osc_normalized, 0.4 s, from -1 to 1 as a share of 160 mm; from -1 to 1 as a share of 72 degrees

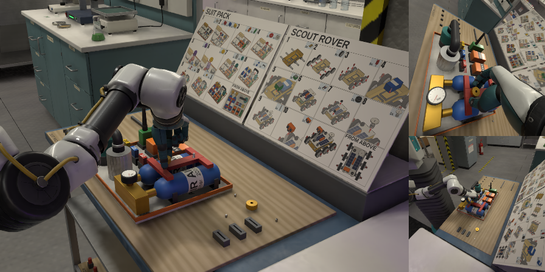R 474 -357 80, 1 -1 -100, 88 48 0, 30, tips 15 24 124, 24 70 125, 7 70 125, -10 41 66, -21 39 59. Base. Camera -265 -833 535, 81 41 -42, 45 -89 0

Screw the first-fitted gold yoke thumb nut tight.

[0.006, -0.002, 0.002, -0.006, 0.008, 0.592, 0.37, 0.000, 0.000, 0.000, 0.000, 0.000, 0.000, 0.000, 0.000, 0.000, 0.000, 0.000, 0.000, 0.000, 0.000, 0.000, 0.000, 0.000, 0.000]
